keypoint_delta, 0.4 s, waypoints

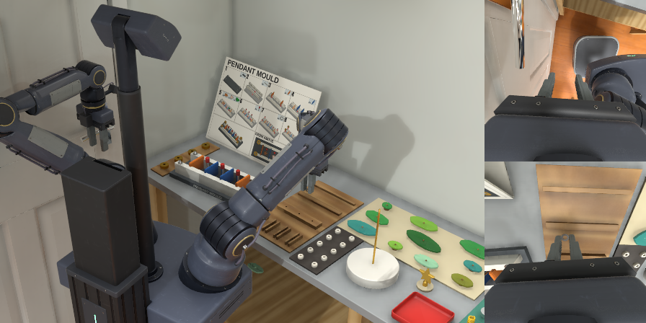R 198 1185 1795, 0 100 0, 78 0 -62, 15. L -423 1022 1783, 0 100 0, 79 0 -62, 40. Camera 1236, 0 52 85, 100 0 0

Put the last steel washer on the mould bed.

R362467486511500491488500509 L500500500504500498497500503
